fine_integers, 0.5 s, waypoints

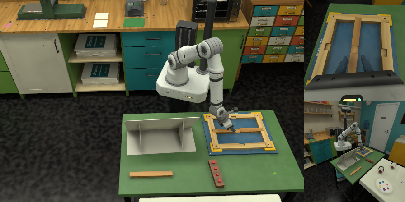R 294 421 67, -29 50 -82, 86 50 1, 42. Base. Camera 1586 327 1470, -68 -23 -70, -31 95 -1
29411,42078,6682,-12842,-22403,-4139,4237,0,0,0

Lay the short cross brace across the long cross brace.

35754,38828,10335,-5501,-24818,-1811,4237,-9,0,-7
